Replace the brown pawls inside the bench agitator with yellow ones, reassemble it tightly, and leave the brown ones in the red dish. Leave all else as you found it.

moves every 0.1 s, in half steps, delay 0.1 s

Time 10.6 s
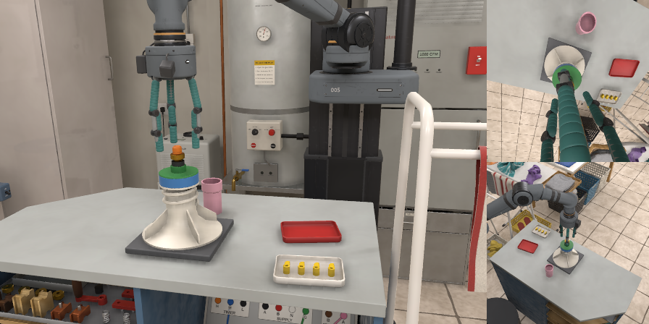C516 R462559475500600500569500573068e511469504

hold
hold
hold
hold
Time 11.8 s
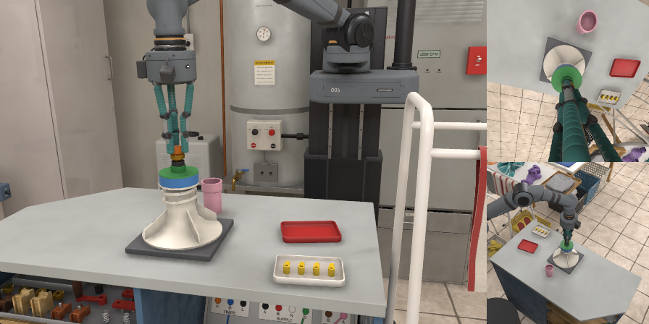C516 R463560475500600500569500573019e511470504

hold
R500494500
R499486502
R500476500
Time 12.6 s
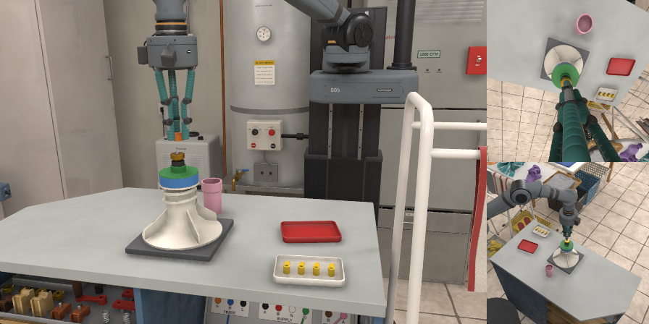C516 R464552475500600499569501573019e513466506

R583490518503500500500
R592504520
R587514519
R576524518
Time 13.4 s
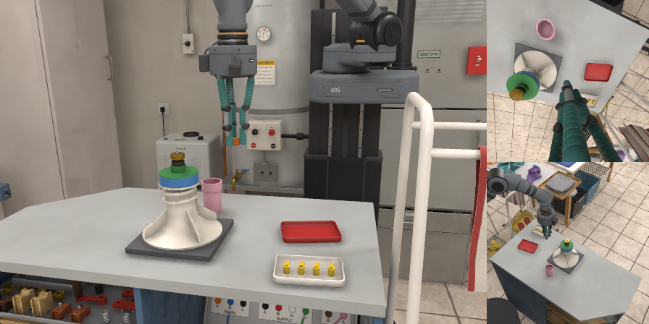C516 R495560482500600500569500573019e537456509

R526594506
R522602505
R522604505
R520606504
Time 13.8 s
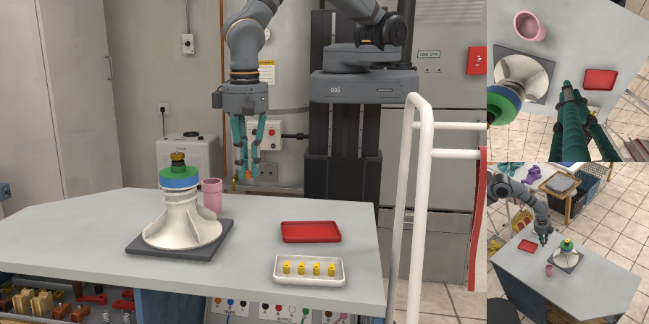C516 R501581484501600501569499573019e536464506

R516604503
R513598503e487570487
R507586501
R503566500
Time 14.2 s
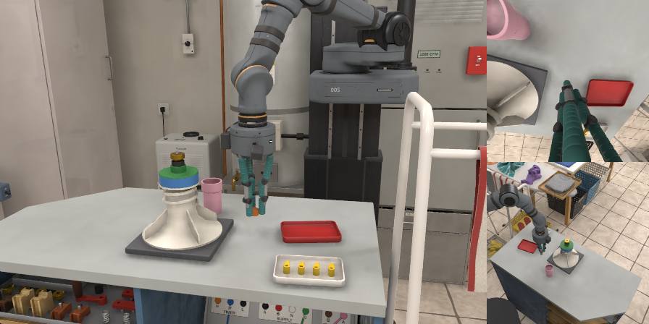C516 R504603484501600501569499573019e532479503

R500540500
R499518502
R500506500
hold
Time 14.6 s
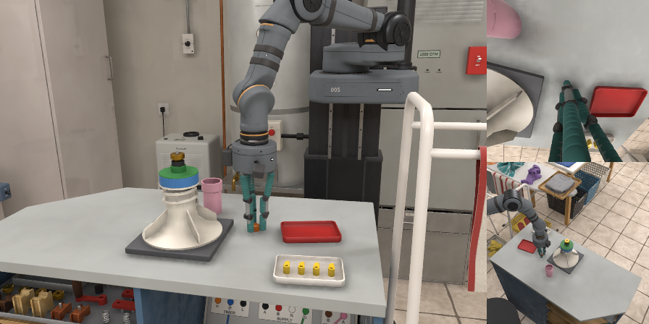C516 R504611484500600500569500573019e530487501

hold
R500500500
hold
hold
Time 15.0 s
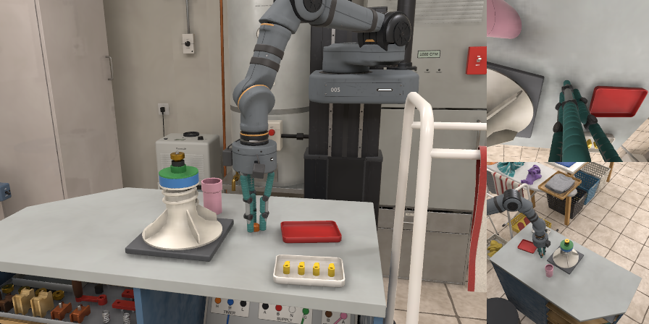C516 R504611484500600500569500573019e530487501

hold
R500500500500500500525
hold
hold
hold
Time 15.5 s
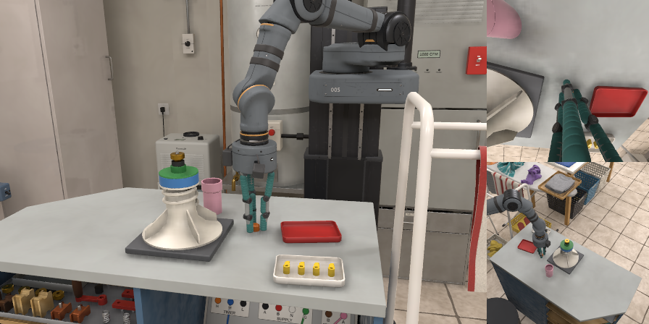C516 R504611484500600500569500573026e530487501

hold
hold
R500492500
R500472500
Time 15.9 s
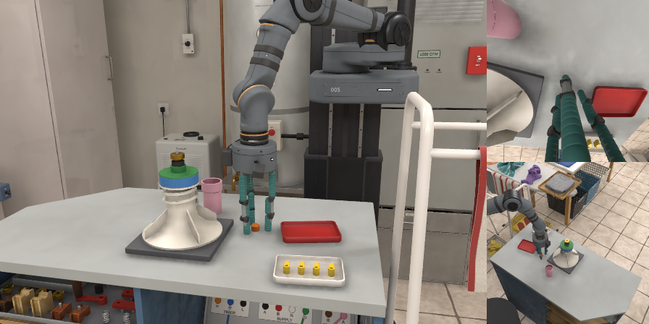C516 R504611484500600500569500573044e530487501

R500446500
R497420500
R493404499500510500500
R487398497501536498500
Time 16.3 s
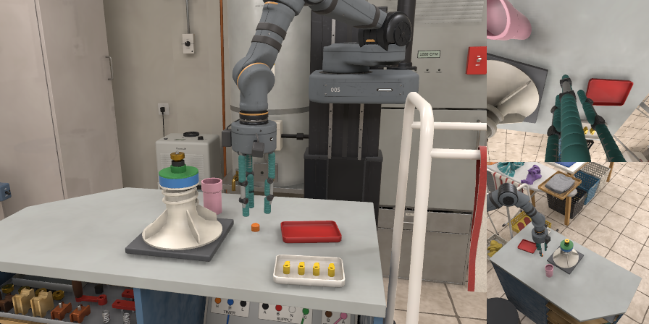C516 R504597484499600500569501572044e533477503

R481400495500556497500
R477400494500564497500
R474402494501566498500
R474412494501566498500
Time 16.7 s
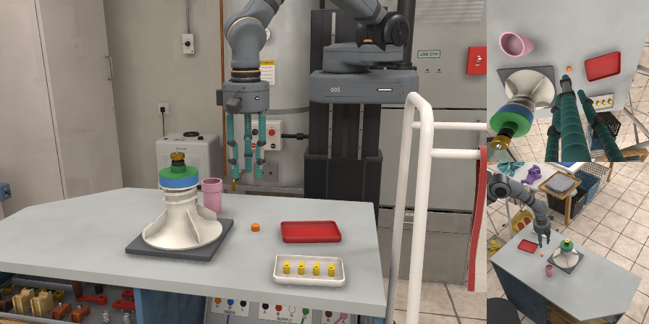C516 R499574483500600499592500538044e537463507

R472424493501566498500
R465438492500564500500
R452448489500564500500
R443460487501564498500
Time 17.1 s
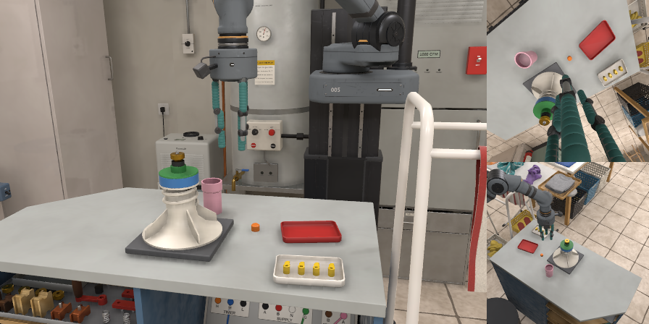C516 R491557481500600500599500484044e536457509

R435472485501564498500
R424484482500566500500
R417492482499564502500
R414498482499564502500
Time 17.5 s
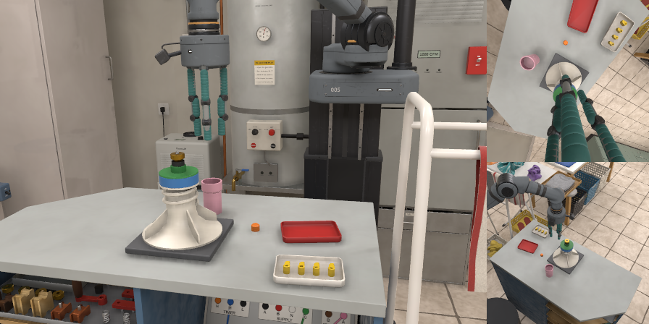C516 R478553478500600501583500444044e528461507

R421508483499558502500
R446526487497542500500
R471532492499526502500
R491518495
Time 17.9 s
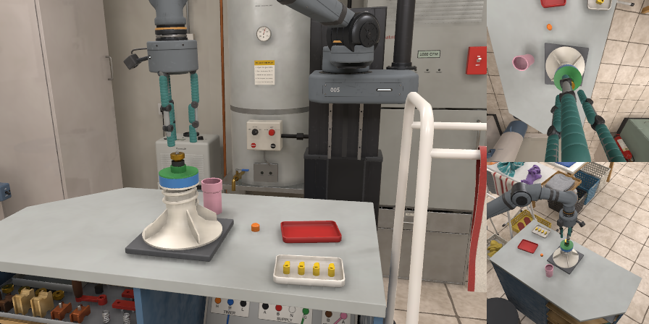C516 R463556475501600500555500417044e513470504

R498504499
hold
hold
hold
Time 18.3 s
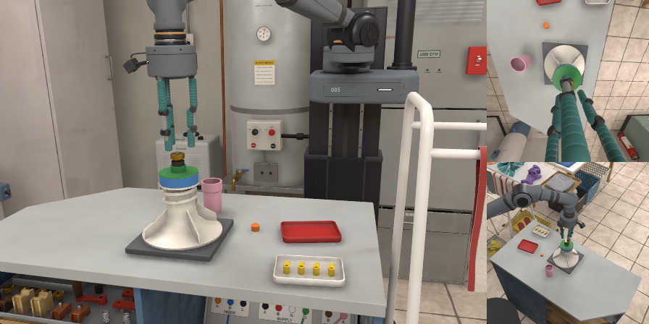C516 R463557475500600500554500416044e513472504

R498514499
R498526499
R500532500
R500526500
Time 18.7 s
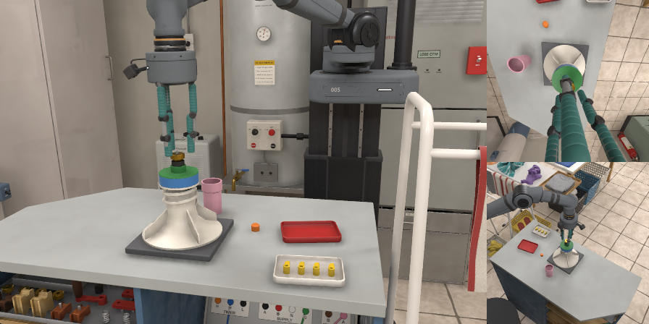C516 R462562475500600500554500416044e512474504

R501516498
hold
hold
hold
R500500500500496500474
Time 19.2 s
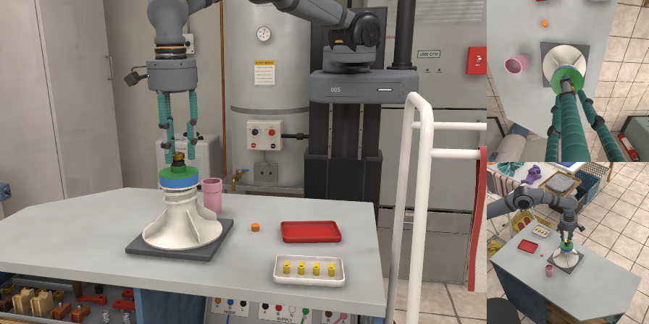C516 R463564475500600500554500416044e512475503

R500500500500484500500
R500500500500448500500
R500500500500412500500e497494500
R500500500500396500500
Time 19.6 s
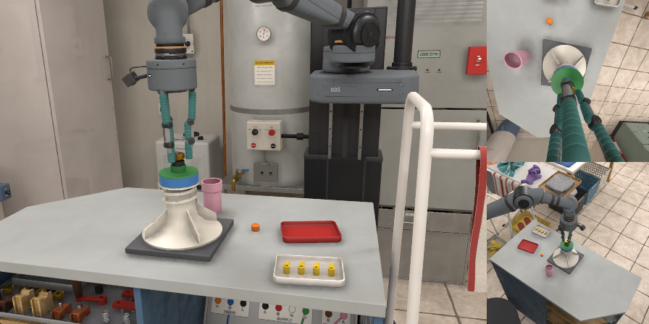C516 R462564475500600500569500427029e512475503

R499500502500392500500
R499500502501392498500
R499500502501392498500
R499498502500390500500
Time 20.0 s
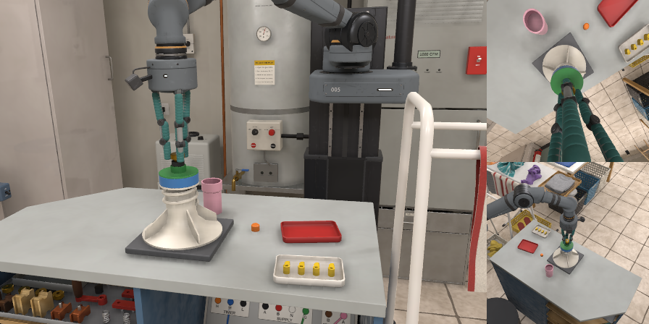C516 R463564474500600500600500499027e511472504

R499498502500392500500
R497498500500394500500
R497498500500394500500
R497498500500394500500
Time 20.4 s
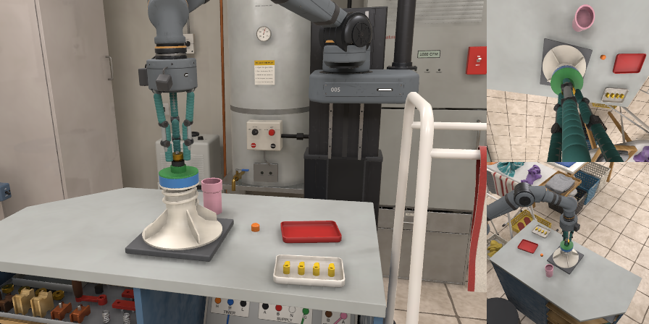C516 R463564475500600500561500580027e509469504

R497498500502392501500
R497498500502392501500
R498498499500392500500
R498498499500394500500
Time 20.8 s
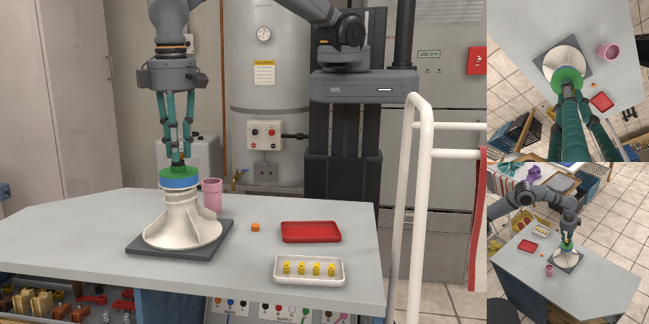C516 R463564475500600500492500600027e508467505

R498498499500390500500
R498498499502390501500
R498498499502392501500
R498498499500394500500
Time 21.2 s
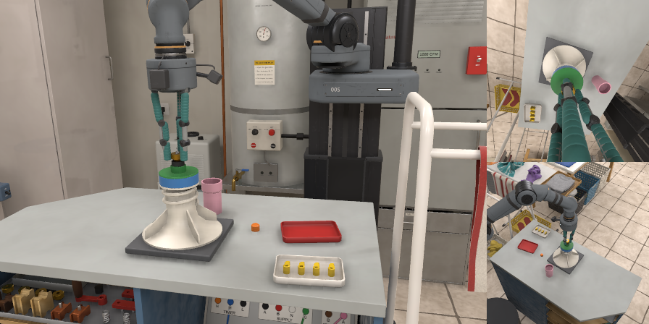C516 R463564475500600500422500562027e506465506

R500498497500394500500
R500498497500392500500
R500498497500392500500
R500498497500392500500
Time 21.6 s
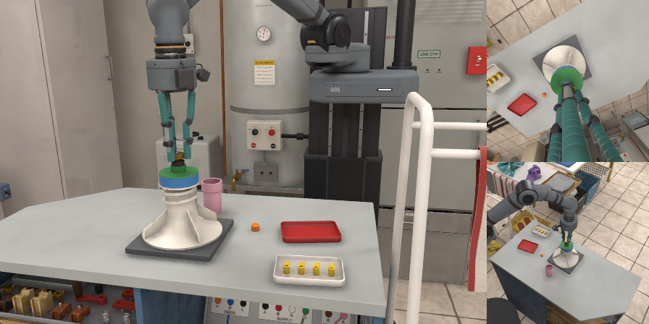C516 R462564475500600500401500486027e504463507

R500498497500392500500e500500500
R500498497500392500500
R500498497500400500500
R501498498500436500500
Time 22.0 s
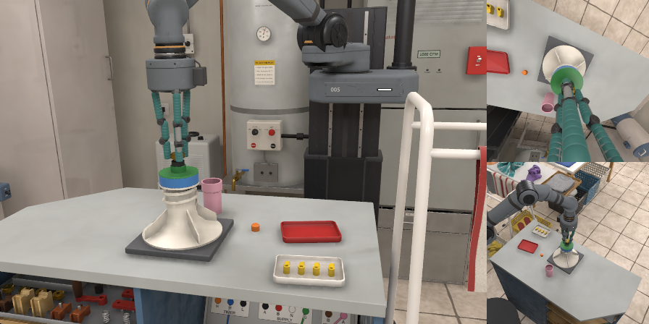C516 R462564475500600500444500417027e503463508

hold
hold
hold
R500498500500504500510
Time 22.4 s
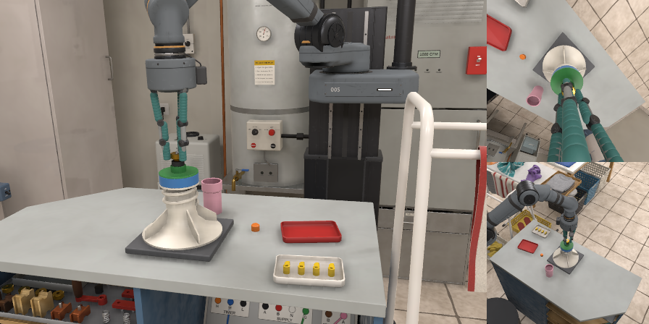C516 R462564475500600500469500405027e503463508

R500498500500516500508
R500498500500552500500
R500502500500590500500
R500502500500606500500
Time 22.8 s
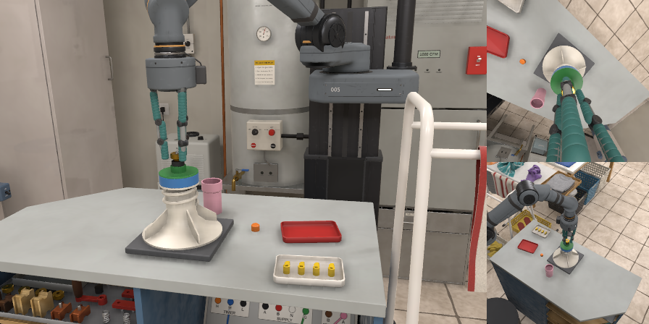C516 R462563475500600500443500418035e503463507

R500500500500608500500
R502500501500610500500
R502500501500610500500
R500500500500608500500
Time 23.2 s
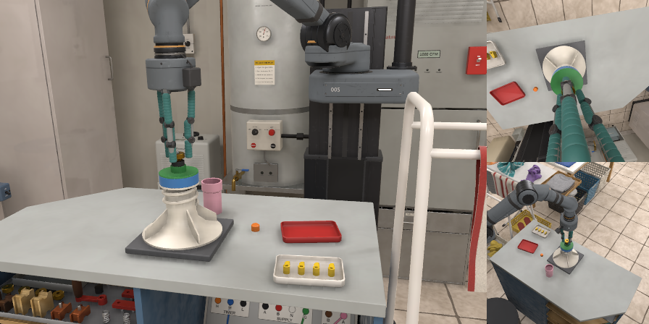C516 R462564475500600500403500476035e505463507

R500500500500608500500
R500500500500608500500
R500500500500608500500
R500500500500610500500
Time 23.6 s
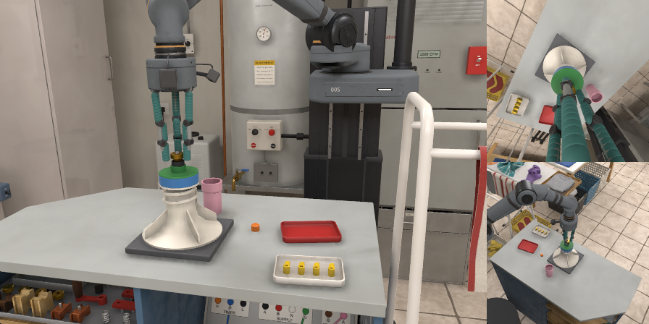C516 R462564475500600500416500555035e506465506

R500500500500610500500
R500500500500608500500
R499500502500608500500
R499500502500608500500
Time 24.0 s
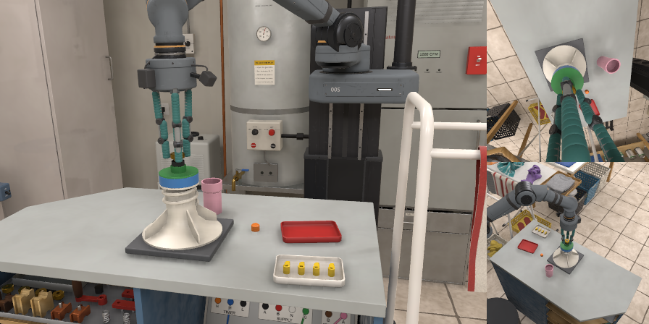C516 R463564474500600500495500600035e508467505

R500500500500608500500
R500500500502608501500
R501500498502610501500e512516494
R501500498499608502500
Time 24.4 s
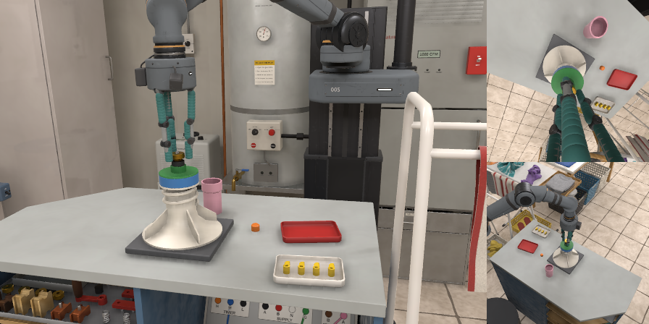C516 R462564475500600500562500578035e509469504

R500500500499610502500
R499500502500608500500
R499500502500608500500
R500500500500608500500
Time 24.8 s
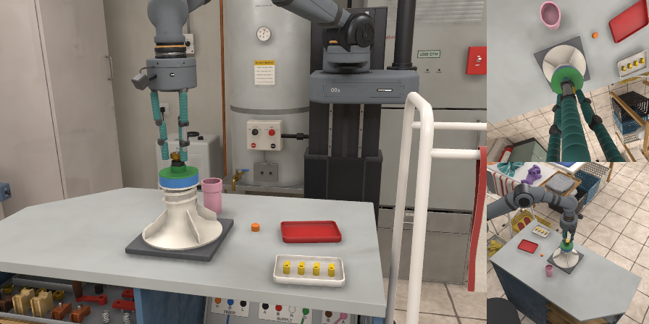C516 R462564475500600500600500506035e510472504

R501500498500608500500
R501500498500608500500
R500500500500600500500
R499502502500562500500
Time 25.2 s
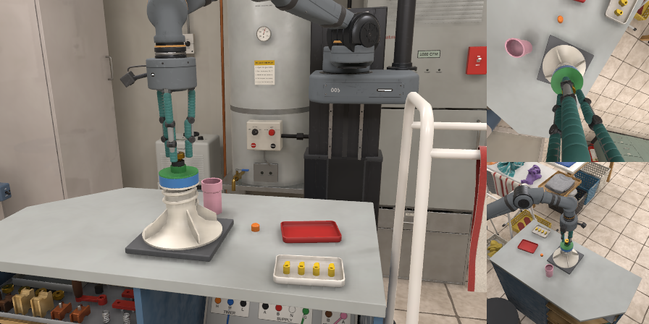C516 R462563474500600500565500424035e512475504

hold
hold
hold
R500498500500496500487
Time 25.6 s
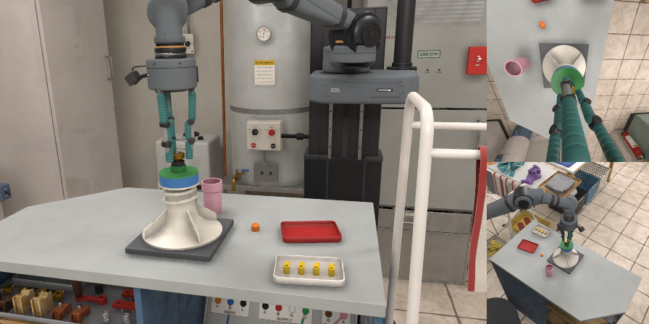C516 R462564475500600500550500413035e512476504

R500498500500484500500
R500500500500448500500
R500500500500412500500
R501500498500394500500
